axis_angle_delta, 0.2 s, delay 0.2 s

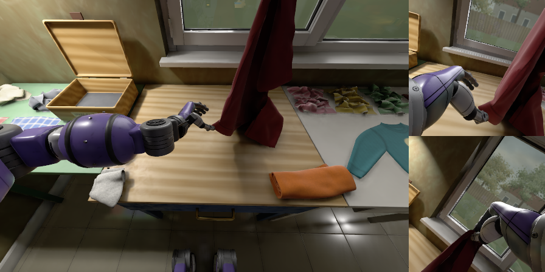R 572 -155 1322, 52 11 -85, 83 19 53, 0, tips 16 39 125, 19 53 126, 4 49 126, -12 47 122. L 510 -13 944, 30 -71 -64, -95 -29 -12, 67, tips 15 -6 124, 21 -88 126, 4 -88 126, -13 -89 122. Base. Head 0 53. Camera 165 0 1293, 61 0 -80, 0 -100 0

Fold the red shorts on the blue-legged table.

right position: 0.0 0.0 0.1; rotation: 0.77 -0.38 0.51 0.1; thumb: 0.2 2.4 -1.0; index: 0.1 -1.4 -0.6; middle: 0.1 -0.7 -0.4; ring: 0.0 0.1 0.0
left position: 0.4 -1.0 -1.1; rotation: -0.05 -0.90 0.43 0.5; gripper: 6.8; thumb: 0.0 0.0 0.0; index: 0.0 0.0 0.0; middle: 0.0 0.0 0.0; ring: 0.0 0.0 0.0
base: 0.0 0.0 0.0
